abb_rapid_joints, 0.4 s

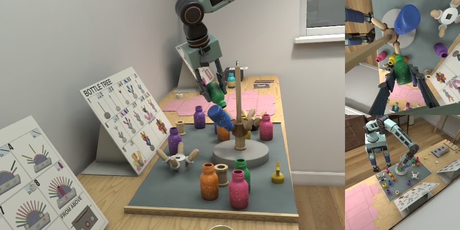R joints -33 55 5 59 -26 83 -94, 562 247 207, 1 -45 -89, 68 66 -33, 43. Torso joints 413. Base. Camera 58 1218 458, 55 -79 -28, -83 -55 -8
MoveAbsJ [-33.0,54.9,4.7,58.9,-25.9,83.5,-94.4], vmax, fine, tool0;
g_MoveTo 42.9;
Set_torso [412.6];
Set_base [0.0,0.0,0.0];

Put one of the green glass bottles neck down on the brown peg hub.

MoveAbsJ [-33.1,54.2,5.2,62.4,-25.4,81.0,-93.0], vmax, fine, tool0;
g_MoveTo 33.1;
